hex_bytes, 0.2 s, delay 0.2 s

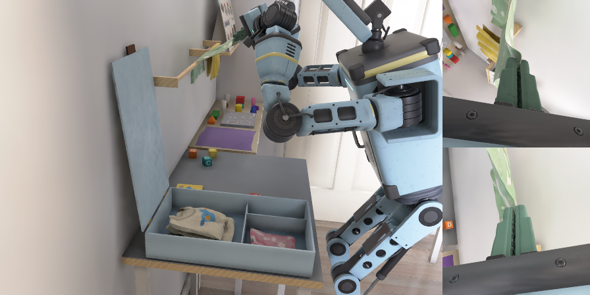R 96 143 1535, -75 35 -56, -46 -88 7, 2. L 60 148 1329, -54 35 76, -47 -88 7, 2. Base. Camera 648, 1 38 92, 100 -4 0

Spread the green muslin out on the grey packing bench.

86B85679087B809884FFF79A85378C893800780FFF800800800
